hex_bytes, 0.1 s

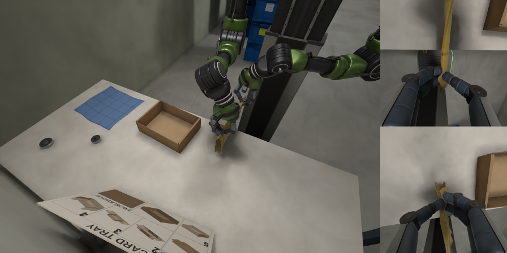R 111 522 424, -2 100 2, -83 -3 55, 0, tips 0 -7 143, 12 7 145, -12 6 145. L 230 521 602, -3 100 2, -83 -3 56, 0, tips 0 6 143, 12 -7 145, -12 -7 145. Base. Camera 693, -1 76 66, 100 2 0

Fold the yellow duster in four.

8017C18567B9801800FFF8008008008008008008008008007FD7C28597B48067F3FFF800800800800800800800800800800800800
